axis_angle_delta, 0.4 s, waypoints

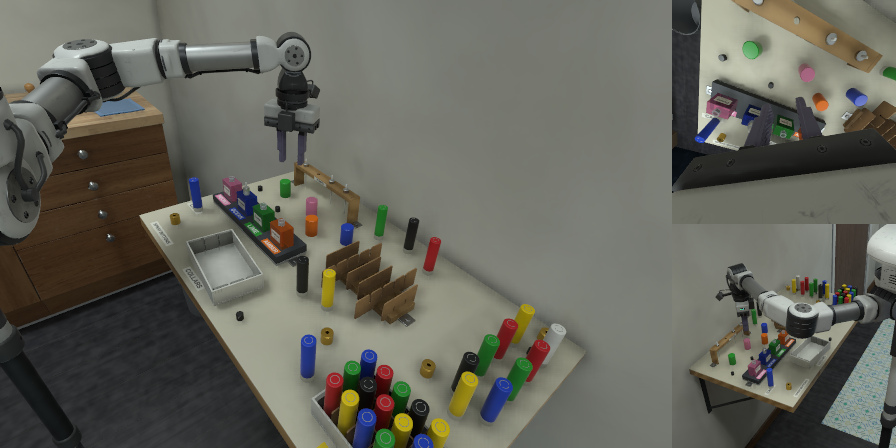R 709 281 149, -1 0 -100, 77 -64 -1, 33. Base. Camera 433 -481 521, 39 73 -56, 90 -43 7

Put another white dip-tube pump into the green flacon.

position: 8.6 -0.7 -3.0; rotation: 0.10 -0.63 0.77 0.7
base: 0.0 0.0 0.0
